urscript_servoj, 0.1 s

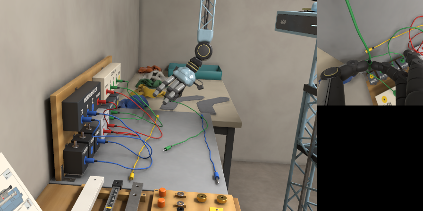R joints 57 68 14 120 -32 -32 -74, 557 -309 90, 57 3 -82, 51 77 39, 5, tips 0 -16 158, 30 95 177, 0 12 162, -30 94 176. Torso joints 838. Base. Camera 880 1143 529, -18 -94 -30, -98 18 4
servoj([0.9916, 1.1823, 0.2388, 2.1006, -0.5558, -0.5533, -1.2900])
rq_move(247)
set_thumb([0.000, -0.016, 0.158])
set_index([0.030, 0.095, 0.177])
set_middle([0.000, 0.012, 0.162])
set_ring([-0.030, 0.094, 0.176])
set_torso([0.838])
set_base([0.000, 0.000, 0.0000])

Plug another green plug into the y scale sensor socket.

servoj([1.0553, 1.2367, 0.3437, 1.9779, -0.7415, -0.3998, -1.2214])
rq_move(255)
set_thumb([0.000, 0.007, 0.141])
set_index([0.030, 0.095, 0.176])
set_middle([0.000, -0.025, 0.129])
